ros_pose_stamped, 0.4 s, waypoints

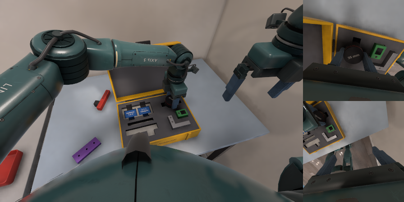R 301 -269 273, 0 -1 -100, 0 -100 1, 110. L 453 -121 79, 0 0 -100, -98 -19 0, 54. Base. Head -5 50. Camera 106 -6 507, 63 -5 -77, -8 -100 0
right_pose: {position: {x: 0.3009, y: -0.2686, z: 0.2731}, orientation: {x: 1.000, y: 0.000, z: 0.000, w: 0.004}}
right_gripper: {position: 0.1100}
left_pose: {position: {x: 0.4535, y: -0.1213, z: 0.0788}, orientation: {x: -0.771, y: 0.637, z: 0.002, w: 0.000}}
left_gripper: {position: 0.0538}
base: {forward: 0.0000, left: 0.0000, turn_left: 0.000}
head: {pan: -0.080, tilt: 0.881}

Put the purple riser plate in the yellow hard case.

right_pose: {position: {x: 0.3015, y: -0.2679, z: 0.2730}, orientation: {x: 1.000, y: 0.000, z: 0.000, w: 0.000}}
left_pose: {position: {x: 0.4535, y: -0.1213, z: 0.0817}, orientation: {x: -0.768, y: 0.641, z: 0.001, w: -0.003}}
left_gripper: {position: 0.0688}
head: {pan: -0.073, tilt: 0.884}
